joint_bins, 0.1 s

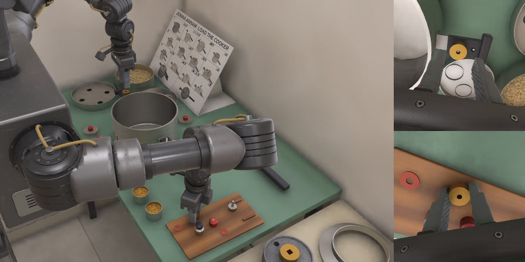R joints 93 19 -126 112 -56 -10 -126, 435 -166 23, 0 0 -100, 82 58 0, 26. L joints 113 53 -121 116 -73 7 147, 459 376 178, 0 0 -100, 5 100 0, 36. Torso joints 747. Base. Camera -13 -851 988, 42 66 -62, 85 -52 3

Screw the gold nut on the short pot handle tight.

131 128 129 131 127 130 130 44 128 128 128 128 128 128 128 85 128 128 128 128
